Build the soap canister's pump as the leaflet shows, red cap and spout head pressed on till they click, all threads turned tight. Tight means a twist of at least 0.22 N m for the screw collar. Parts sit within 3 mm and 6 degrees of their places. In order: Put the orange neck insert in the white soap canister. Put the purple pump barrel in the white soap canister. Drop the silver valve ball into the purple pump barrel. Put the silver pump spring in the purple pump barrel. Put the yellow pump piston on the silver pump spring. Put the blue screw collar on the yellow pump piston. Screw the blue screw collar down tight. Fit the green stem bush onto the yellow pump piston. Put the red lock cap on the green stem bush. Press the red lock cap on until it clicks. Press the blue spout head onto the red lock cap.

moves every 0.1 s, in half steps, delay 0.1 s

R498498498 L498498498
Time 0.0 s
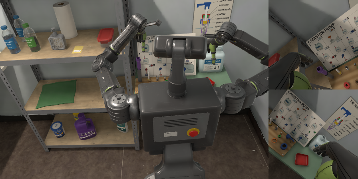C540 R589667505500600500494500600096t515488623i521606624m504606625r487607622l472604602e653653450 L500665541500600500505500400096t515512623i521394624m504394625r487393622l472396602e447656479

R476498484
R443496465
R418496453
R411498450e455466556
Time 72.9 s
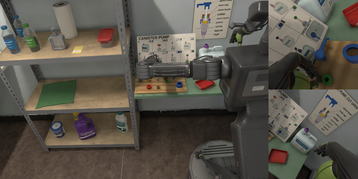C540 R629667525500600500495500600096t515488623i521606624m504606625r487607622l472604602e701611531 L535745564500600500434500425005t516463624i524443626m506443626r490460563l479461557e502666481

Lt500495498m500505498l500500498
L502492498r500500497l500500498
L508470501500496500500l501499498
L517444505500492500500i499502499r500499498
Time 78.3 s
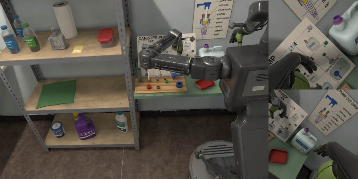C540 R629667525500600500495500600096t515488623i521606624m504606625r487607622l472604602e700611531 L558709578500600500468500405038t515480624i524427625m507426625r490460566l478461560e505659493

L408544465500518500500
L408546465500518500500
L410550468500516502500
L420554469500514502500
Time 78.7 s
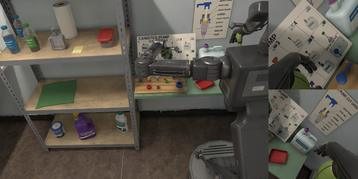C540 R629667525500600500495500600096t515488623i521606624m504606625r487607622l472604602e701611531 L538719570501600500457500410038t515480624i524427625m507426625r490460566l478461560e501660479

L433554473500512500500
L452548482500508500500
L473538490500506502500
L491520495500504502500
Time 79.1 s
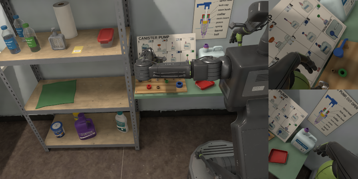C540 R629667525500600500495500600096t515488623i521606624m504606625r487607622l472604602e701611531 L523731565501600500449500414038t515480624i524427625m507426625r490460566l478461560e500662474

hold
hold
hold
hold
hold
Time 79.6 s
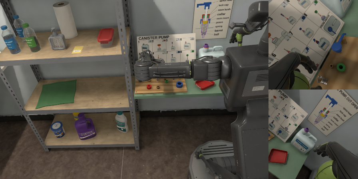C540 R629667525500600500495500600096t515488623i521606624m504606625r487607622l472604602e701611531 L521734565500600500448500415038t515480624i524427625m507426625r490460566l478461560e500662474

L504496499
hold
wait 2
L502516498t500488500i500512500m500512500
L502534498
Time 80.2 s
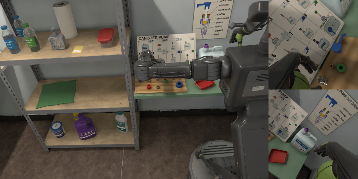C540 R629667525500600500495500600096t515488623i521606624m504606625r487607622l472604602e701611531 L521734565500600500448500415038t515480624i524427625m507426625r490460566l478461560e500662474

L502536498t500488500i500512500m500512500
L503524496t500496499i500502499m499502499
Lt501493498i499503499m499503498r500499498l501499498
Lt501490496i499504498m499505497r500500497
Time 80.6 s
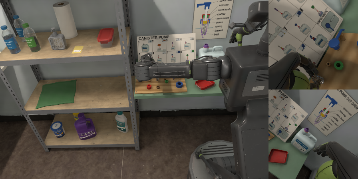C540 R629667525500600500495500600096t515488623i521606624m504606625r487607622l472604602e701611531 L522741565500600500448500415015t515468625i524439625m507438626r490460566l478461560e500664476

Lm500505498l501499497
L500496500t500492498r500500497
Lm500505498r500500497l500500498
Lt500494499m500504499l500500498
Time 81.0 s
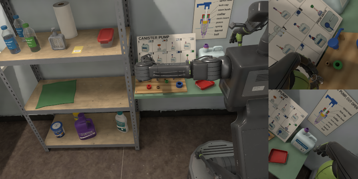C540 R629667525500600500495500600096t515488623i521606624m504606625r487607622l472604602e701611531 L522741564500600500448500415012t516466623i523440625m506438625r490460563l479460557e500664476

Lt500496499i500502500r500500497l500500498
Ll500499498
L502492498m500503499r500499497l500499498
L502470498t500494498i499503499m500504499l500499498
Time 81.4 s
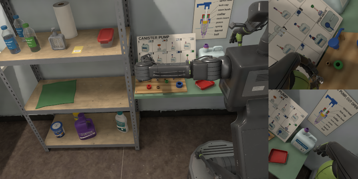C540 R629667525500600500495500600096t515488623i521606624m504606625r487607622l472604602e701611531 L521741564500600500448500415013t515467624i524440625m506438625r490460559l479460554e500664476

L504446499
L521432505498496500500t500493498r500499499l500499498
L544426515496492497500
L565428524494490497500e502486525
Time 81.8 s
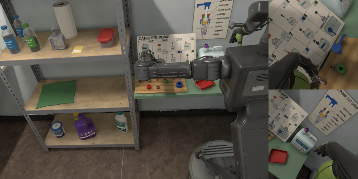C540 R629667525500600500495500600096t515488623i521606624m504606625r487607622l472604602e701611531 L523732565500600499449500414012t515467624i523440625m506438625r490459557l478459552e500662474

L578430530492488497500r499499499
L586434532492486497500m500505498
L590438532493484495500t500492498i500503499
L592440533493484495500t500491498i500504499
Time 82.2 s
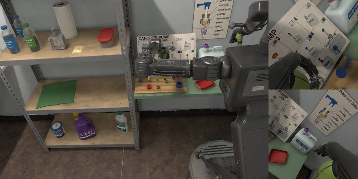C540 R629667525500600500495500600096t515488623i521606624m504606625r487607622l472604602e701611531 L539717571503600495457496410012t515467624i523440625m506438625r490458556l478458551e501660482

L592444533493484495500m500506498
L592444535493482495500i499504499e527480571
L592446535493482495500t500491497e535478572
L594448535495484493500e541478573
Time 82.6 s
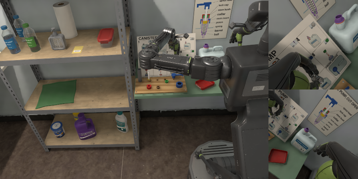C540 R629667525500600500495500600096t515488623i521606624m504606625r487607622l472604602e700611531 L558705578508599490468493406012t515467624i524441625m506439625r489458556l478458551e506657496

L596452533495484493500e547476572
L596452533495482495500
L596454533493482495500
L598456535495484493500
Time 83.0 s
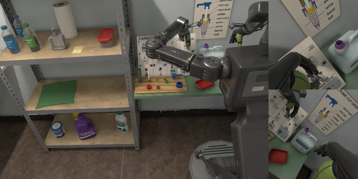C540 R629667525500600500495500600096t515488623i521606624m504606625r487607622l472604602e701611531 L579695586513598486480489403012t514467624i524441625m506439625r489458556l478458551e516652512

L598464535495486493500
L594472533497486493500
L586484530497488495500e569484549
L563500522499492496500e551492534
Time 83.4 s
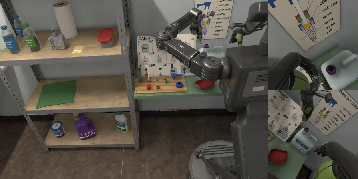C540 R629667525500600500495500600096t515488623i521606624m504606625r487607622l472604602e700611531 L599688594520597484491486402012t514467624i524441625m506439625r489458556l478458551e531648525

L541514512500494498500
L518514503
L506504499
hold
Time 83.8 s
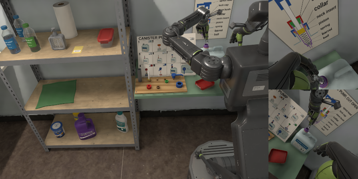C540 R629667525500600500495500600096t515488623i521606624m504606625r487607622l472604602e700611531 L609689598522596484495485401012t514467624i524441625m506439625r489458556l478458551e539647530

hold
hold
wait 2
L498498498
L498498498498500500500
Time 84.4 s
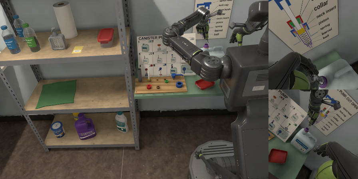C540 R629667525500600500495500600096t515488623i521606624m504606625r487607622l472604602e700611531 L609689598522596484495485401012t514467624i524441625m506439625r489458556l478458551e539647530

hold
L503498496500500500500
hold
L500500498
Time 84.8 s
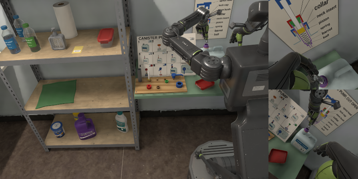C540 R629667525500600500495500600096t515488623i521606624m504606625r487607622l472604602e700611531 L609690597522596483495484401012t514467624i524441625m506439625r489458556l478458551e539648530

L500504500500500498500
L498506500t501491498i499505499
L498506500500500498500
L500506498500500498500
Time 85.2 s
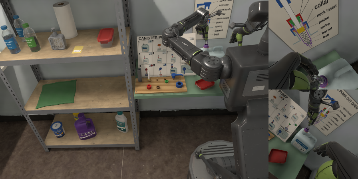C540 R629667525500600500495500600096t515488623i521606624m504606625r487607622l472604602e700611531 L609691598523596483495484401012t514467624i524441625m506439625r489458556l478458551e538648530

L502506498
L500506500
L498504500
L498502500
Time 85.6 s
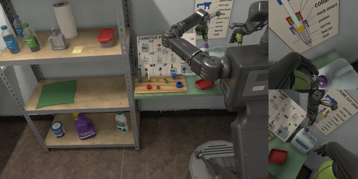C540 R629667525500600500495500600096t515488623i521606624m504606625r487607622l472604602e700611531 L609692598524596483495484401012t514467624i523441625m506439625r489458556l478458551e538650530

L498502500
L500502500502500502500
L502502498505500505500
L507502495509500509500
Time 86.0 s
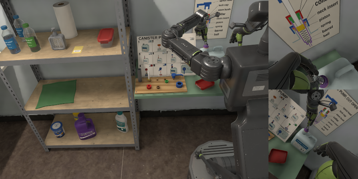C540 R629667525500600500495500600096t515488623i521606624m504606625r487607622l472604602e700611531 L608694598524596484495484401012t514467624i523441625m506439625r489458556l478458551e538650530

L510500489512500516500
L512500488515500521500
L514500488517500521500
L514502490517500519500
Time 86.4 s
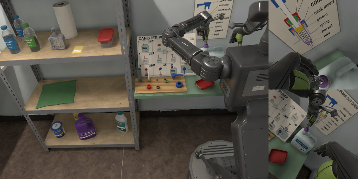C540 R629667525500600500495500600096t515488623i521606624m504606625r487607622l472604602e700611531 L609694597513599492496492400012t514467624i523441625m506439625r489458556l478458551e539648531

L507504493510500514500
L505508497
L502508498
L500508498
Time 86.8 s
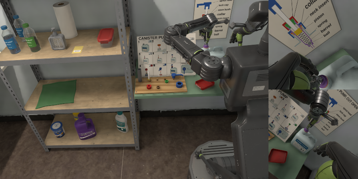C540 R629667525500600500495500600096t515488623i521606624m504606625r487607622l472604602e700611531 L610696596503600500496500400012t514467624i523441625m506439625r489458556l478458551e541647532

L500508498
L501508496e500500500
L501504496e496496497
L500500498t502490497i499504498
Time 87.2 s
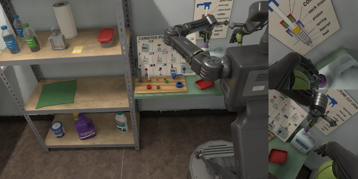C540 R629667525500600500495500600096t515488623i521606624m504606625r487607622l472604602e700611531 L610698596503600499496499400012t514467624i523441625m506439625r489458556l478458551e541648532

hold
hold
L502496498t501492498m500504498
L502494498t500497499i500502499m500502499
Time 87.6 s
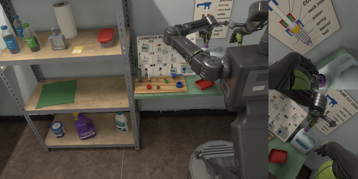C540 R629667525500600500495500600096t515488623i521606624m504606625r487607622l472604602e700611531 L610698596504600499496500400012t515467624i523441625m506439625r489458556l478458551e541647532

L500494498t500501500i500499500m500499500
Lt500503500i500497500m500497500
Lt500504500i500495500m500495500
Lt500507500i500493501m500493500r500500503l500501503
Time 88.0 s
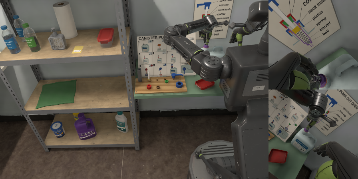C540 R629667525500600500495500600096t515488623i521606624m504606625r487607622l472604602e700611531 L610698596504600499496500400015t515469624i524440625m506437625r489458556l478458551e541647532

Lt500505500m500495500r500501504
Lm500498500r501503504l501502506
L498496498t500502500i500497500m500499500r500501505l501501503
L479486491502502500500t500501500r500501505
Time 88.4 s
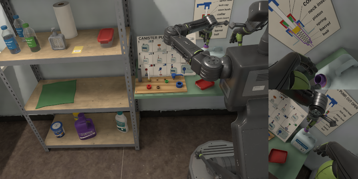C540 R629667525500600500495500600096t515488623i521606624m504606625r487607622l472604602e700611531 L610698596504600499496500400027t515475624i524433626m506431625r490459560l478459554e541647532

L454474483502504500500r500500504l500500502
L425478474500506500500
L406492469500508500500r500500502
L396504468500508502500l500500501e421508435
